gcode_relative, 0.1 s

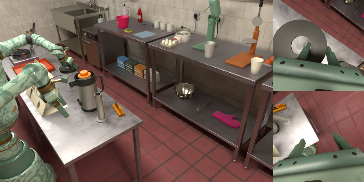R 514 -406 365, 32 6 -94, 15 -99 -1, 88. L 513 375 215, 36 36 -86, 72 -69 1, 49. Base. Camera 679 -1271 925, 16 84 -52, 97 -23 -6

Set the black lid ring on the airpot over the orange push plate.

T2 G91 G1 X-3.7 Y-19.6 Z11.2 A-0.1 B0.3 C-2.2 S37.0
